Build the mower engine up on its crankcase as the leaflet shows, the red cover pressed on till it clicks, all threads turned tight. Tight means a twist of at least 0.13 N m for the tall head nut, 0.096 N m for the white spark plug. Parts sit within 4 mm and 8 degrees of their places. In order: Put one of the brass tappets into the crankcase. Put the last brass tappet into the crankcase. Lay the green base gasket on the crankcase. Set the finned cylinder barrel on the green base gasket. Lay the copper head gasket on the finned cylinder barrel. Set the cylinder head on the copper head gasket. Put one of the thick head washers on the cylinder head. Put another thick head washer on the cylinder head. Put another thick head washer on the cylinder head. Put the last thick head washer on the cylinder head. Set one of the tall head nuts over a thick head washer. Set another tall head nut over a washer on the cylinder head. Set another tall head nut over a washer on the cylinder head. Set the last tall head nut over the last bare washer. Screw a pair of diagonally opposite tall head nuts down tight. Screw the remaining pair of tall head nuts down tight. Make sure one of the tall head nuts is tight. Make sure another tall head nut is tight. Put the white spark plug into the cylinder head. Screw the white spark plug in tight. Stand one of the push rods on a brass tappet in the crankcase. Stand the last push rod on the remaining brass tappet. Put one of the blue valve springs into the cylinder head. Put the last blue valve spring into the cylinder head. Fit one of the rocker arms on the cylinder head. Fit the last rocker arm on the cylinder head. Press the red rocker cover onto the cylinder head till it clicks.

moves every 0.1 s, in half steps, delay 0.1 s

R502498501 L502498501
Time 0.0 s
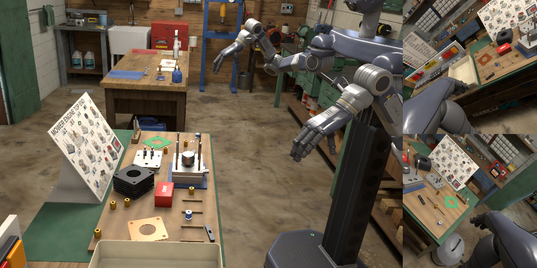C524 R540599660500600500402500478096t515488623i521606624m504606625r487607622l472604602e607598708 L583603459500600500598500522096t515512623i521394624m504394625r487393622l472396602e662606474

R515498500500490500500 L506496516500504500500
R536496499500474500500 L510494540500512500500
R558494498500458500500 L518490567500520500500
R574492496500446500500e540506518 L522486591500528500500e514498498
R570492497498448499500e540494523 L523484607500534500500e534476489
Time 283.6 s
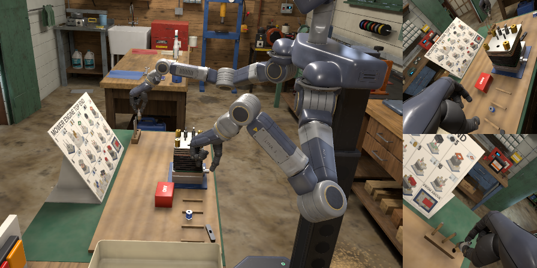C524 R439636628500600501402500481000t514535623i517554625m506544569r491540561l480539555e539603646 L511625475500600500583500445019t514476624i515428625m506456574r490460566l479461560e583623430

R549426426498450499500i502487495m500500497r500500497l500500498e500482509
R559450410498436499500m500500497r499500497l500500498
R565464402498430499500
R566468398498430499500t503513496m500500497r500501498l500501498
R566468398499430497500
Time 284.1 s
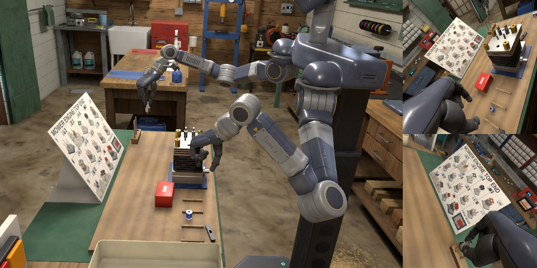C524 R453624605499600500426500433000t514535624i516554625m506544565r490540558l479540553e539602647 L511625475500600500583500445019t514476624i515428625m506456574r490460566l479461560e583623430

R568470399501430498500e474488479
R569470397498430499500m500501498r499501499l500501499e471486476
R567468396498430499500e465484466
R566468398498430499500
R566470398498430499500r500502499
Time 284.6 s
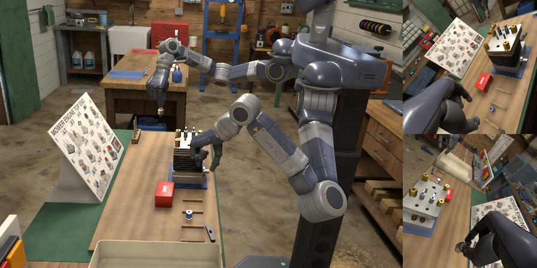C524 R471616577500600501483500401000t515535624i516554625m506545563r490541557l478541551e531598639 L511625475500600500583500445019t514476624i515428625m506456574r490460566l479461560e583623430

R566470398499430497500
R566468398499430497500e454472433
R566470403498434499500
R563480410498438499500
R556512416496440498500
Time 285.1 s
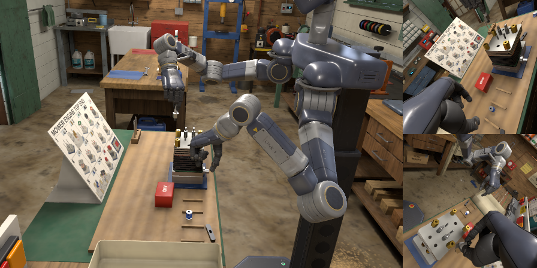C524 R488609550500600500546500411000t515535624i516554625m506545563r490543556l478541551e519592621 L511625475500600500583500445019t514476624i515428625m506456574r490460566l479461560e583623430

R550544424494444495500
R540554441494456493500e492518446
R529546460495470496500e495512463
R518536480496484498500e501518478 L503498503
R510528493
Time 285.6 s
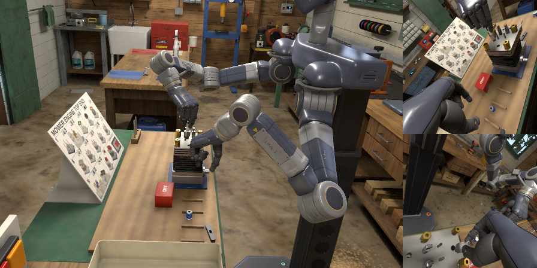C524 R497621535505600496575494434000t515535624i516554625m506545563r490543556l478541551e516597607 L511625475500600500583500445019t514476624i515428625m506456574r490460566l479461560e583623430

R504514500
hold
hold
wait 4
R504500506
hold
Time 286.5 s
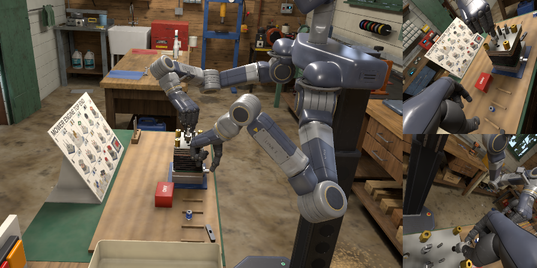C524 R497623534505600496575494434000t515535624i516554625m506545563r490543556l478541551e517599608 L511625475500600500583500445019t514476624i515428625m506456574r490460566l479461560e583623430

hold
hold
R504500502
R504504500503500499500
R504508500
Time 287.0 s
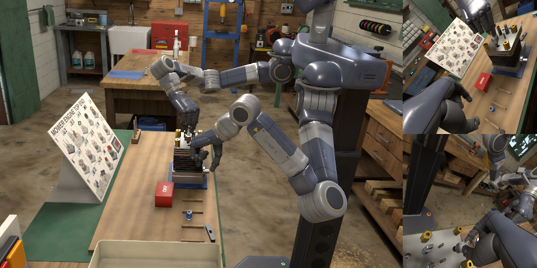C524 R498623535505600497575494434000t515535624i516554625m506545563r490543556l478541551e517599607 L511625475500600500583500445019t514476624i515428625m506456574r490460566l479461560e583623430

R506510501503500499500
R505510502
R504510502
R501510503
R501508503
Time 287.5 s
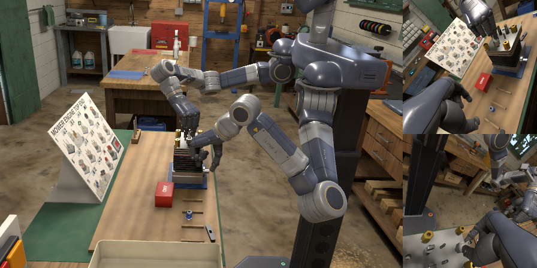C524 R498627535506600498575495434000t515535624i516554625m506545563r490543556l478541551e517600607 L511625475500600500583500445019t514476624i515428625m506456574r490460566l479461560e583623430

hold
hold
R501502503500532500500
R501502503500564500500e523530556
R503502503500576500500
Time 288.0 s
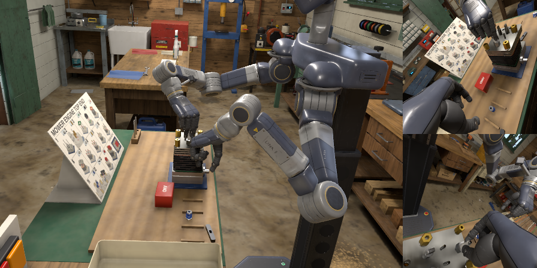C524 R498627534505600497557495418000t515535624i516554625m506545563r490543556l478541551e520604613 L511625475500600500583500445019t514476624i515428625m506456574r490460566l479461560e583623430

R503502503500578500500
R501502503500580500500t504513496i502488495e531526554
R501502503500580500500
R501502503500578500500
R501502503499578502500
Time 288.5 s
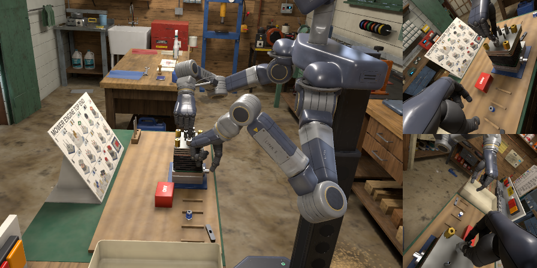C524 R498627534501600495479495402000t515535624i516554625m506545563r490543556l478541551e527610626 L511625475500600500583500445019t514476624i515428625m506456574r490460566l479461560e583623430

R503502503499578502500
R504502502500578500500
R502502501500578500500
R504502502500578500500
R504502502500578500500e477490459
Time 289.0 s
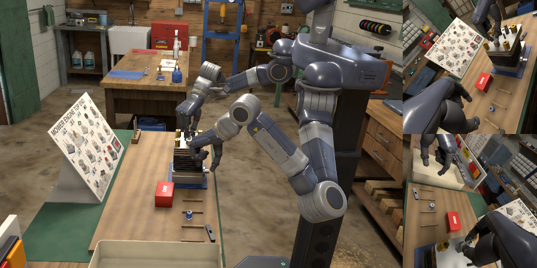C524 R498627535497600495419495442000t515535623i516555625m506545563r490543556l478541551e527612624 L511625475500600500583500445019t514476624i515428625m506456574r490460566l479461560e583623430

R502502501502578501500
R503502503502578501500
R503502503500578500500
R502502501502572501500e479490426
R504502502502564501500e475464440
